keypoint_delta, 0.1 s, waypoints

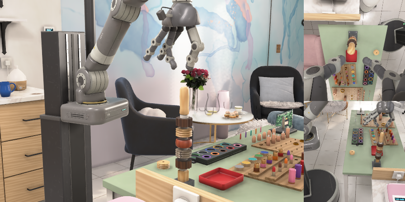R 90 67 1090, 0 100 0, -67 0 74, 42, tips 0 -34 176, 30 125 157, 0 31 178, -30 125 157. Base. Camera 501, 0 17 99, 100 0 0

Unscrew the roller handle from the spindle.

R506500497490500497511500502t500500500i500500500m500500500r500500500 B500500500
